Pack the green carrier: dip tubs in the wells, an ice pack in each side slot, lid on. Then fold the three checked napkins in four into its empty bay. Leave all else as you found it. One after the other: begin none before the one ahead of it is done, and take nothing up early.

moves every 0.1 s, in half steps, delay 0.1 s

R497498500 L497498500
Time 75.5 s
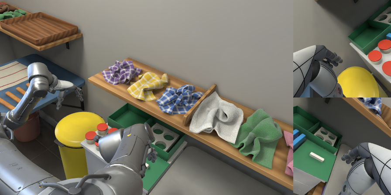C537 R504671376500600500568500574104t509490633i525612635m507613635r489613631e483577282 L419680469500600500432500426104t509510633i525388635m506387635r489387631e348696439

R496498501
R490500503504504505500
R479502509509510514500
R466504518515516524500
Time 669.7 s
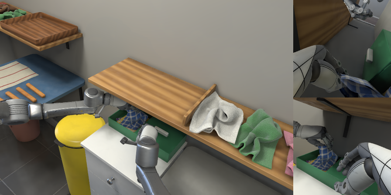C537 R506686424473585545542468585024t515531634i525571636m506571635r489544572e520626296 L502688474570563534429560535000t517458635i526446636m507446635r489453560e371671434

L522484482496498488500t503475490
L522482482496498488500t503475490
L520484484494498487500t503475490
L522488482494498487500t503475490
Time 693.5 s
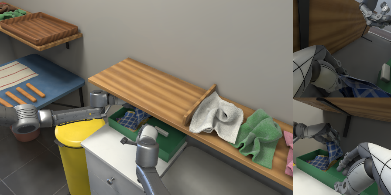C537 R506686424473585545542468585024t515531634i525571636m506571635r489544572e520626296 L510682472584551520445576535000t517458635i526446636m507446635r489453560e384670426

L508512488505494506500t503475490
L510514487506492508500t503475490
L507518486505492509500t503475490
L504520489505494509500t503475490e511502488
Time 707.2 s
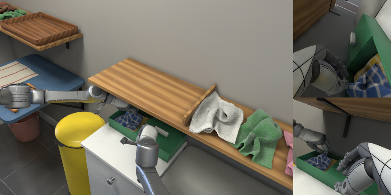C537 R506686424473585545542468585024t515531634i525571636m506571635r489544572e520626296 L496700483548578541414534536005t517460634i526439635m507439635r489456571e371657446

L504510502501500507500t499507500i500493500m500493501
L507514502500500510500t499509500i500490500m500490500
L506516501500500510500t499507500
L506514501502500509500
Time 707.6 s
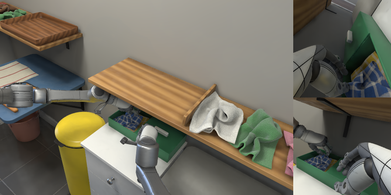C537 R506686424473585545542469585024t515531634i525571636m506571635r489544572e520626296 L498703484543580541412529537023t515469634i526429635m507429635r489456571e375654446

L506514501503500510500
L506514501502500512500t500501500
L507514502500502510500
L507516502501502507500
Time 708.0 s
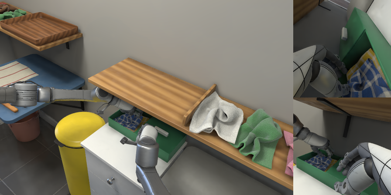C537 R506686424473585545542468585024t515531634i525571636m506571635r489544572e520626296 L500707485537583542410522538025t515470634i526428635m507428635r489456571e381652444

L507518502501500507500
L508516504499500506500
L507516502499500506500
L506514501499500506500
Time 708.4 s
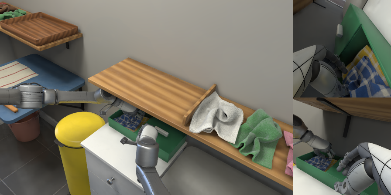C537 R506686424473585545542468585024t515531634i525571636m506571635r489544572e520626296 L502712486534585541409518538026t515470634i526428635m507428635r489456571e389651440

L504508499
L500504500
L497502500
hold
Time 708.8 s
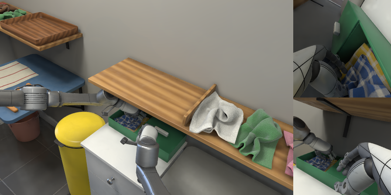C537 R506686424473585545542468585024t515531634i525571636m506571635r489544572e520626296 L503714487532585541409516538026t515470634i526428635m507428635r489456571e393651437

hold
hold
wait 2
L492496496498500501500
hold
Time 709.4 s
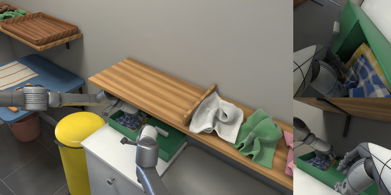C537 R506686424473585545542468585024t515531634i525571636m506571635r489544572e520626296 L503714486532586541409516538026t515470634i526428635m507428635r489456571e393650437

hold
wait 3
L493496498502502499500t499504499i500497500m500497500
L493496501501504502500t499509499i500493500m500493500
L491496502501506502500t498513499i500491500m500491500
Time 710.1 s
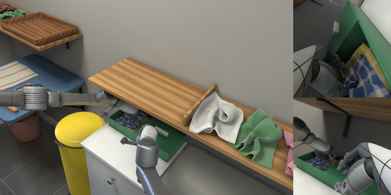C537 R506686424473585545542468585024t515531634i525571636m506571635r489544572e520626296 L502714487532585541409516539029t515472634i526427635m507426635r489456571e393650437

L491496502501506502500t498514499i500491500m500491500
L490496503501506502500t498511500
L490496503501506502500
L490496503501506502500t500498501
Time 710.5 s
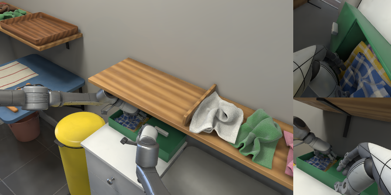C537 R506686424473585545542468585024t515531634i525571636m506571635r489544572e520626296 L502714488533586540411514543055t512487633i526417635m507416635r489456571e396649436

L490498503500506503500t501495501
L490498500501506502500t501494500
hold
L490496498t500498500
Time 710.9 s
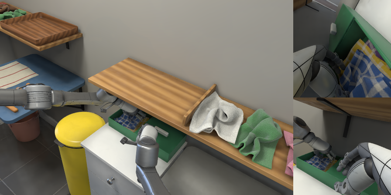C537 R506686424473585545542468585024t515531634i525571636m506571635r489544572e520626296 L501714489534586539413513548050t513482634i526416635m507416635r489456571e399647434

hold
hold
hold
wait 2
L492494494
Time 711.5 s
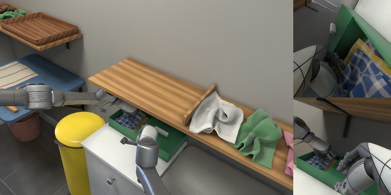C537 R506686424473585545542468585024t515531634i525571636m506571635r489544572e520626296 L501714489534586539413513547049t513482634i526416635m507416635r489456571e399647434

hold
hold
hold
L493490495
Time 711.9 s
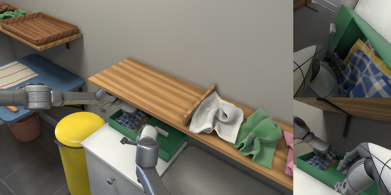C537 R506686424473585545542468585024t515531634i525571636m506571635r489544572e520626296 L501714489534586539413512547049t513482634i526416635m507416635r489456571e398647435

L493486495500500497500
L492478496499498493500
L491470495497496490500
L485464494497494487500
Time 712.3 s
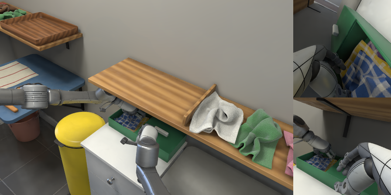C537 R506686424473585545542468585024t515531634i525571636m506571635r489544572e520626296 L500711489536585539413516546049t513482634i526416635m507416635r489456571e391650439

L481458492499494483500
L474462490496494480500
L468468490492494478500
L466472489492494478500
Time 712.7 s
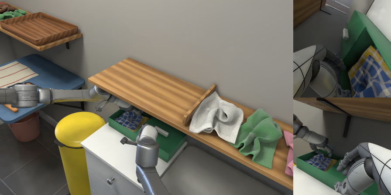C537 R506686424473585545542468585024t515531634i525571636m506571635r489544572e520626296 L496703487545580538414529541049t513482634i526416635m507416635r489456571e376655445

L464470491495494478500
L460472492495494484500
L455474493495494491500
L454476491496494495500
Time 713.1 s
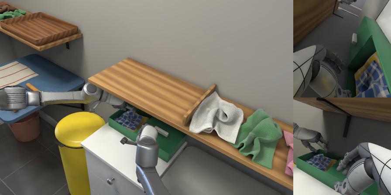C537 R506686424473585545542468585024t515531634i525571636m506571635r489544572e520626296 L488697485552576538415540535049t513482634i526416635m507416635r489456571e362660447

L454478491499494498500
L454480491498496501500
L455480493498496501500
L455480493497496500500
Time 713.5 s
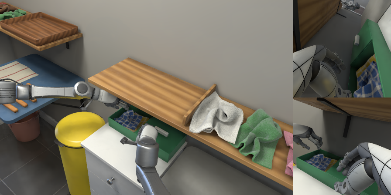C537 R506686424473585545542468585024t515531634i525571636m506571635r489544572e520626296 L478693484551577539414541531049t513482634i526416635m507416635r489456571e350654454

L456478490497496503500e459464526
L456476487496496508500
L459474487496496514500
L460474486495496517500
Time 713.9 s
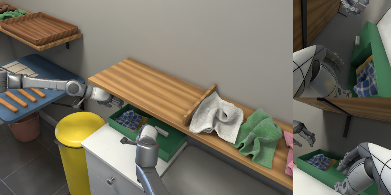C537 R506686424473585545542469585024t515531634i525571636m506571635r489544572e520626296 L469689482545580539411536527049t513482634i526416635m507416635r489456571e342640462

L459474485495496517500
L459474482495496517500
L460474483495496517500e483458511
L463476486494496515500
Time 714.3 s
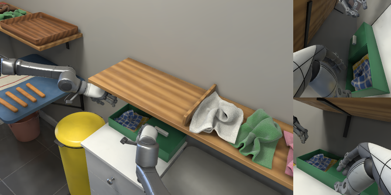C537 R506686424473585545542469585024t515531634i525571636m506571635r489544572e520626296 L460685479534586538407527524049t513482634i526416635m507416635r489456571e337629465

L467480488496496514500
L478486489498498510500
L486490493498498507500
hold
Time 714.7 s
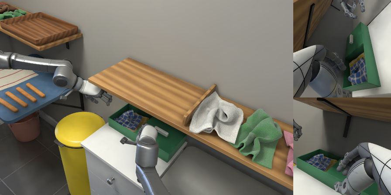C537 R506686424473585545542469585024t515531634i525571636m506571635r489544572e520626296 L456682478528588537405522522049t513482634i526416635m507416635r489456571e334624466

hold
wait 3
L502500499
L504500499
hold
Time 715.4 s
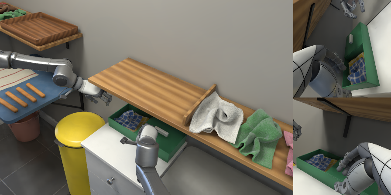C537 R506686424473585545542468585024t515531634i525571636m506571635r489544572e520626296 L456683478528589537405521521049t513482634i526416635m507416635r489456571e335624466

hold
hold
L504500499500502497500t500498500i500503500m500503500
L511504501502502496500t501496500i500505500m500505500
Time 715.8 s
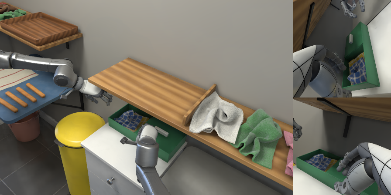C537 R506686424473585545542468585024t515531634i525571636m506571635r489544572e520626296 L457683478529588537405522522048t513481634i526417635m507417635r489456571e335625466

L521512504502502490500t501496500i500505500m500505500
L531516506503504487500t501496500i500505500m500505500
L533520506503504485500t500499500i499501500m500501500
L535520505503504485500t500492499i499504499m500504499r500500499
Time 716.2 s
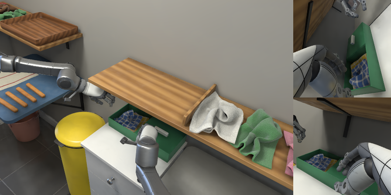C537 R506686424473585545542469585024t515531634i525571636m506571635r489544572e520626296 L464687480537585537408530525038t514477634i525423635m507422635r489456571e339630465

L533518506503506485500t500499500i500501500m500501500r500500501
L536518506505506483500t500496500i500503500m500503500r500500499
L536520506505504483500t500502501i500499501m500499501r500500501
L535520508504504486500i500499500
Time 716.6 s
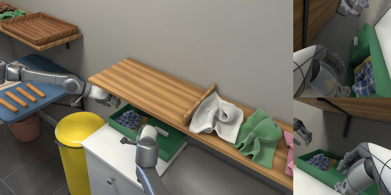C537 R506686424473585545542469585024t515531634i525571636m506571635r489544572e520626296 L472690482547580537412538529032t515473634i525425635m507425635r489456571e343642461

L533518509504502489500
L533518512505502493500t500501500
L534516513506500498500
L535516515504500502500
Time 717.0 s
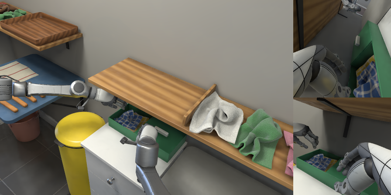C537 R506686424473585545542469585024t515531634i525571636m506571635r489544572e520626296 L480695485551577539414541531035t514475634i525424635m507423636r489456572e351655453

L537512516505500503500
L534514516505500503500
L532514517505498503500
L534514516504500505500
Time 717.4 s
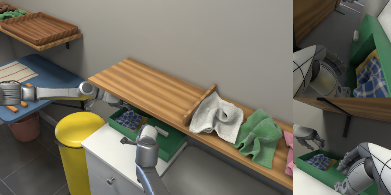C537 R506686424473585545542469585024t515531634i525571636m506571635r489544572e520626296 L487698489549577541413538533036t514475634i525424635m507423636r489456572e362657449

L530514514506500511500
L523516509507500518500
L518516506506500521500
L512516505506500521500
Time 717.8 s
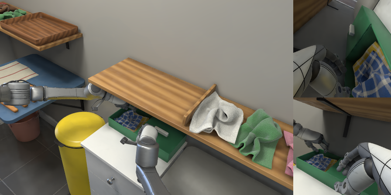C537 R506686424473585545542469585024t515531634i525571636m506571635r489544572e520626296 L493703492540580544410527534036t514475634i525424635m507423636r489456572e372652449

L508520504505500522500
L508524501505500522500
L506528501504500520500
L504530499503500516500
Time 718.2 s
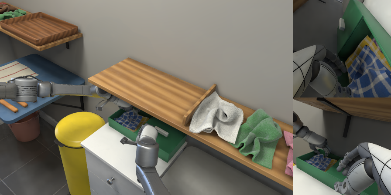C537 R506686424473585545542469585024t515531634i525571636m506571635r489544572e520626296 L495709493528584547407511535036t514475634i525424635m507423636r489456572e382647447

L502526499502500512500
L500520497500500510500
L497512497
L496506495500500503500
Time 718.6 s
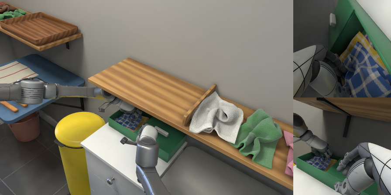C537 R506686424473585545542468585024t515531634i525571636m506571635r489544572e520626296 L495714493522586547407505536036t514475634i525424635m507423636r489456572e389646443

hold
hold
L496496498
hold
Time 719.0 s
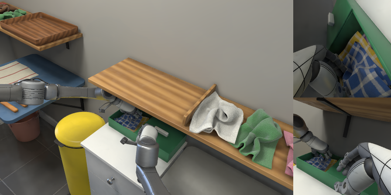C537 R506686424473585545542468585024t515531634i525571636m506571635r489544572e520626296 L495715493522586547407504536036t514475634i525424635m507423636r489456572e389647443

hold
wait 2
L493494498
L492494496
hold
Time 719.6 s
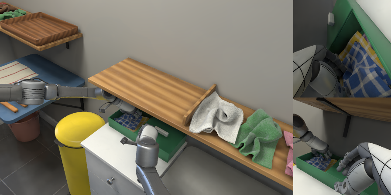C537 R506686424473585545542468585024t515531634i525571636m506571635r489544572e520626296 L495714493522586547407504536036t514475634i525424635m507423636r489456572e389646443

L495496497
hold
hold
L499496496t500502500i500497500m500497500
L501496494t499506500i500494500m500494500
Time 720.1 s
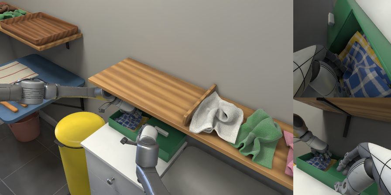C537 R506686424473585545542468585024t515531634i525571636m506571635r489544572e520626296 L495714493522586547407504536037t514476634i525423635m507423636r489456572e389646443

L504496492t499509500i500491500m500491500
L504496492501502502500t498510500i500490500m500490500
L506496492t498510499i500490500m500490499
L505494493
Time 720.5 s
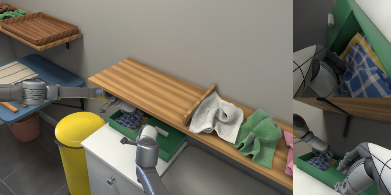C537 R506686424473585545542468585024t515531634i525571636m506571635r489544572e520626296 L497714492521586547407503537060t512487634i525411635m507411635r489456572e391646442

L506496492i500497500m500497500
L504496492499502498500t500501500
L504496492
L504496492
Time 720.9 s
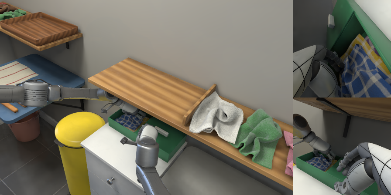C537 R506686424473585545542468585024t515531634i525571636m506571635r489544572e520626296 L499714491522586546407504537066t512491634i525408635m507408635r489456572e394646440

L505496491502502499500
L505496491
L502496493
hold
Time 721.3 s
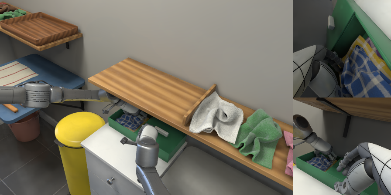C537 R506686424473585545542468585024t515531634i525571636m506571635r489544572e520626296 L501715490523586546408504538066t512491634i525408635m507408635r489456572e397646437

hold
hold
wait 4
L493490495
L493484495500500497500
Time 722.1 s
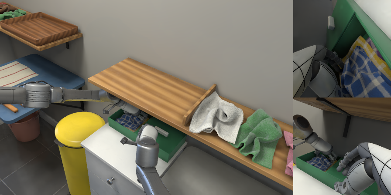C537 R506686424473585545542468585024t515531634i525571636m506571635r489544572e520626296 L501714490523586546408504538066t512491634i525408635m507408635r489456572e396646438

L492476496499500493500
L489470496498500488500
L485464494498500481500
L481460492496500480500
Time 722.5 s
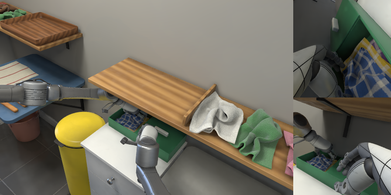C537 R506686424473585545542468585024t515531634i525571636m506571635r489544572e520626296 L501710489528584546408510538066t512491634i525408635m507408635r489456572e388647444

L475464492494500477500
L472468492493500475500
L467474491491500476500
L464472491492500478500
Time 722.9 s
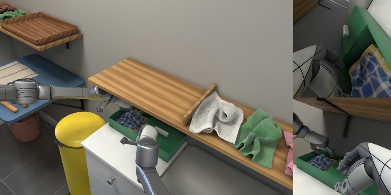C537 R506686424473585545542468585024t515531634i525571636m506571635r489544572e520626296 L497703488541580542411526537066t512491634i525408635m507408635r489456572e374653448

L461472490494500479500
L458474490495498484500
L454476491495498491500
L452478492496498495500
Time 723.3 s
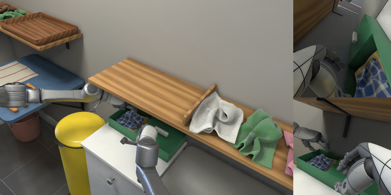C537 R506686424473585545542468585024t515531634i525571636m506571635r489544572e520626296 L489697486551577539415539535066t512491634i525408635m507408635r489456572e360658449

L451480491496498498500
L451480491496496498500
L450480489
L451480488497498500500
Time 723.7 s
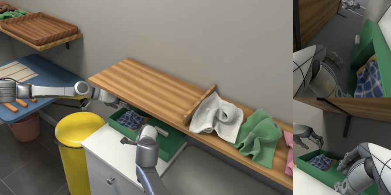C537 R506686424473585545542468585024t515531634i525571636m506571635r489544572e520626296 L479694484551577539415541531066t512491634i525408635m507408635r489456572e348653455

L454478488497498505500
L456474487496498511500e470420540
L456474484497498515500e480400542
L455476483497496515500e485402535
